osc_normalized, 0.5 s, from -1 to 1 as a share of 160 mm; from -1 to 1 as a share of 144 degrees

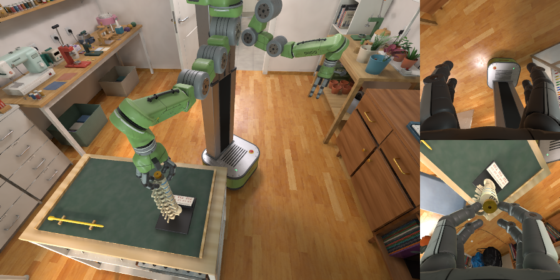R 250 -801 353, 0 0 -100, 21 98 0, 28, tips 18 -22 147, 18 22 146, -18 22 146, -18 -22 146. L 469 195 240, 0 0 -100, 0 -100 0, 126, tips 18 74 147, 18 -74 147, -18 -74 147, -18 74 147. Base. Camera 612 -943 877, -46 51 -72, 78 63 -6

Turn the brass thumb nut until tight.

[-0.036, 0.108, 0.000, -0.001, -0.001, 0.404, 0.55, 0.000, 0.000, 0.000, 0.000, 0.000, 0.000, 0.000, 0.000, 0.000, 0.000, 0.000, 0.000, 0.000, 0.000, 0.000, 0.000, 0.000, 0.000, -1.00, 0.000, 0.000, 0.000, 0.000, 0.000, 0.000, 0.000, 0.000, 0.000, 0.000, 0.000, 0.000, 0.000, 0.000, 0.000]
